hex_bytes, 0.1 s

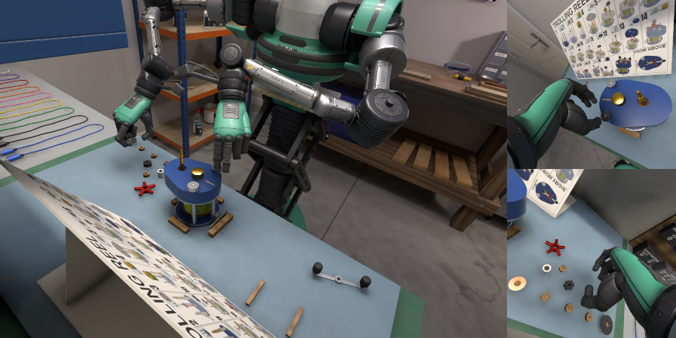R -284 432 634, -1 100 0, -57 -1 -82, 19, tips 17 24 106, 17 71 107, 7 43 74, -10 40 66, -21 39 59. L -29 351 478, 1 100 -3, -8 3 100, 28, tips 15 -25 125, 24 -69 126, 6 -69 125, -10 -40 66, -21 -39 60. Base. Camera 525, 8 60 79, 99 -12 0

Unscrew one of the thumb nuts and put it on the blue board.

800800800800800800CEE80080080080080080080080080080080080080080080082181A80680B8047B4B3F800800800800800800800800800800800800800800800800800800
